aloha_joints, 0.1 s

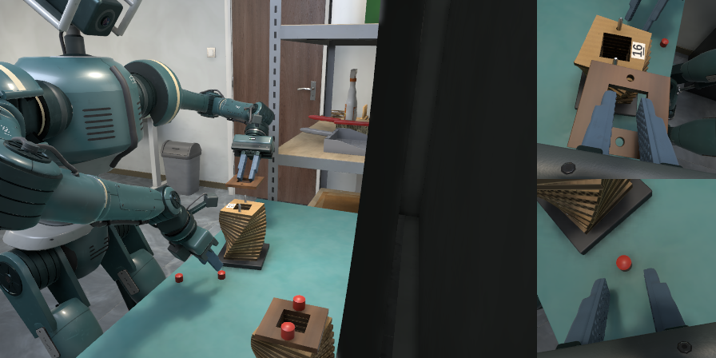R joints 84 35 -119 124 -137 37 40, 345 -11 840, 19 53 -83, 94 -33 0, 34. L joints -10 78 3 127 -66 62 -58, 331 225 968, 8 -72 -69, -99 -11 0, 22. Torso joints 400. Base. Camera 720 -672 1281, -32 89 -31, 94 34 1
[-0.175, 1.367, 0.049, 2.212, -1.145, 1.086, -1.013, 0.20, 1.475, 0.613, -2.086, 2.166, -2.392, 0.646, 0.696, 0.31, 0.400, 0.000, 0.000, 0.000]

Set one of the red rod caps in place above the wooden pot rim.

[0.091, 1.268, -0.174, 2.238, -1.280, 1.099, -0.841, 0.24, 1.473, 0.613, -2.086, 2.163, -2.392, 0.646, 0.698, 0.31, 0.400, 0.000, 0.000, 0.000]
